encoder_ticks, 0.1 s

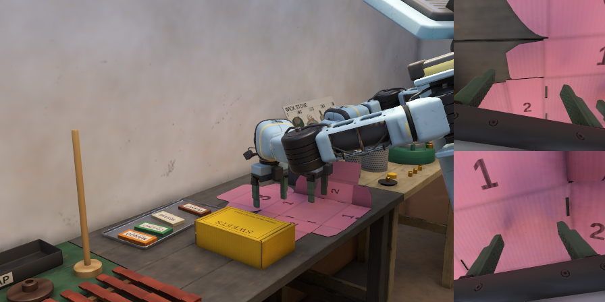R joints 96 16 -97 82 78 -78 69, 498 -46 37, -1 0 -100, -1 -100 0, 82. L joints 90 22 -79 71 73 -86 30, 573 134 61, 0 -3 -100, -31 -95 3, 100. Torso joints 460. Base. Camera -174 1370 572, 58 -78 -24, -81 -59 -2
3142,2227,942,2985,2940,1161,2836,82,3073,2294,1145,2854,2877,1070,2385,100,460,0,0,2048

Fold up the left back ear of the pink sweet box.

3125,2221,932,2968,2925,1182,2831,82,3043,2280,1162,2803,2863,1104,2528,100,459,0,0,2048
